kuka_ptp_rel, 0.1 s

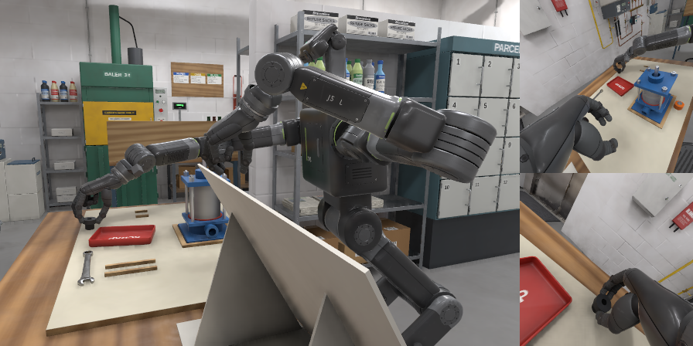R joints 86 9 -87 47 55 -40 36, 744 -23 44, 23 7 -97, 93 27 24, 27, tips 15 25 124, 25 68 126, 6 67 125, -10 41 57, -21 41 52. L joints 133 90 -103 118 112 -72 18, 376 317 233, -12 -32 -94, -94 34 0, 32, tips 15 -23 125, 23 -70 126, 6 -70 125, -10 -41 66, -22 -39 60. Torso joints 249. Base. Camera 460 1061 343, -19 -97 -16, -98 19 1

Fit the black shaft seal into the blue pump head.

R: PTP_REL {A1 0.57, A2 0.40, A3 0.27, A4 0.87, A5 0.15, A6 -0.83, A7 0.06}
R: GRIP(12.3)
R: SET_thumb({thumb_x 0.7, thumb_y 1.2, thumb_z -1.0})
L: GRIP(32.5)
